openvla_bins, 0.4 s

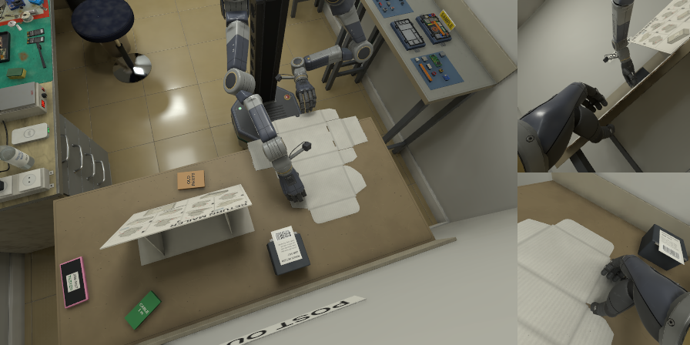R 153 54 1009, 21 17 96, 39 89 -24, 60, tips 15 9 125, 21 84 126, 4 84 125, -12 84 121, -28 87 109. L 203 -282 1158, 16 97 19, 3 -20 98, 40, tips 15 -19 124, 21 -74 125, 4 -75 125, -12 -75 122, -27 -77 109. Base. Camera 983, 3 -35 -94

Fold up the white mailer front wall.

128 128 128 128 128 128 161 128 128 128 128 128 128 128 128 128 127 129 128 128 128 128 130 135 125 127 128 128 85 128 125 128 128 132 128 128 132 128 128 132 128 128 133 128 128 128 128
